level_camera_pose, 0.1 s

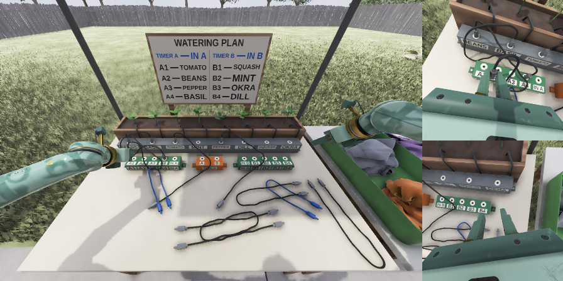R 425 377 401, -16 86 48, 94 -1 34, 34. L -351 449 396, -3 72 69, 100 1 4, 14. Base. Head 0 43. Camera 575, 0 68 73, 100 0 0
R606594350484586548594499534034 L412612349497572569600501504014 B500500500 E500500

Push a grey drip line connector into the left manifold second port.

L417615354498558582600501502000
